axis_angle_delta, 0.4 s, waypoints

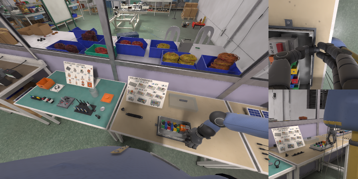R 387 -381 63, -4 0 -100, -100 1 4, 20, tips 0 -21 176, 15 21 178, -15 20 178. Base. Camera 129 10 906, 62 16 -77, 24 -97 -1

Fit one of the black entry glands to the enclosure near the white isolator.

position: 0.0 0.0 -1.0; gripper: 0.5; thumb: 0.0 1.0 -0.3; index: 0.0 -0.8 -0.2; middle: 0.0 -0.9 -0.3
base: 0.0 0.0 0.0
